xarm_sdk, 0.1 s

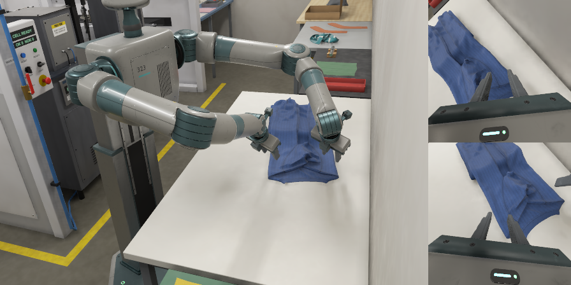R 459 239 909, -9 62 -78, 97 -11 -20, 45. L 661 339 910, -14 58 -80, 97 -9 -24, 45. Base. Camera 1105 -888 1687, -55 68 -49, 80 60 -7
right.set_servo_cartesian([458.6, 239.0, 908.6, -165.7, -36.4, 75.2])
right.set_gripper_position(300)
left.set_servo_cartesian([661.1, 338.8, 909.6, -163.4, -32.9, 75.2])
left.set_gripper_position(301)
base.move(0.0, 0.0, 0.0)

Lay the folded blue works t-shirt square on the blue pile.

right.set_servo_cartesian([466.2, 234.4, 900.0, -168.8, -39.8, 86.6])
left.set_servo_cartesian([662.7, 339.3, 900.4, -166.5, -37.4, 86.0])
base.move(0.1, -0.1, 0.0)
